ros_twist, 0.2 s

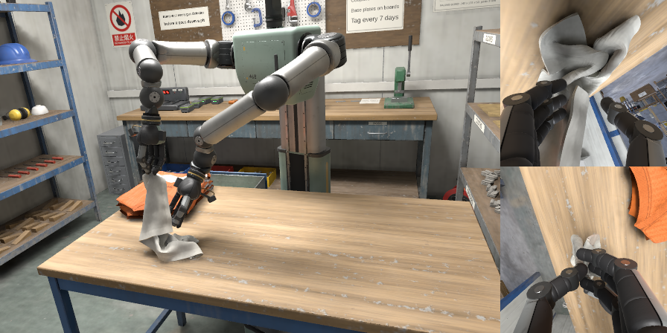R 616 -124 1051, 25 1 -97, -95 -21 -24, 0, tips 0 -4 142, 23 0 143, 0 14 149, -23 0 143. L 615 -35 890, 67 -4 -74, 45 81 37, 46, tips 0 33 145, 23 -31 147, 0 -31 147, -23 -31 147. Base. Camera 1296 900 1449, -71 -62 -33, -63 77 -8

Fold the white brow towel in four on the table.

right_twist: {linear: {x: 0.000, y: 0.000, z: 0.000}, angular: {x: 0.00, y: 0.00, z: 0.00}}
right_gripper: {position: 0.000}
right_thumb: {thumb_x: 0.000, thumb_y: 0.000, thumb_z: 0.000}
right_index: {index_x: 0.000, index_y: 0.000, index_z: 0.000}
right_middle: {middle_x: 0.000, middle_y: 0.000, middle_z: 0.000}
right_ring: {ring_x: 0.000, ring_y: 0.000, ring_z: 0.000}
left_twist: {linear: {x: 0.045, y: -0.015, z: -0.004}, angular: {x: 0.00, y: 0.00, z: 0.00}}
left_gripper: {position: 0.045}
left_thumb: {thumb_x: 0.000, thumb_y: 0.000, thumb_z: 0.000}
left_index: {index_x: 0.000, index_y: 0.005, index_z: 0.000}
left_middle: {middle_x: 0.000, middle_y: 0.000, middle_z: 0.000}
left_ring: {ring_x: 0.000, ring_y: 0.005, ring_z: 0.000}
cmd_vel: {linear: {x: 0.000, y: 0.000}, angular: {z: 0.00}}
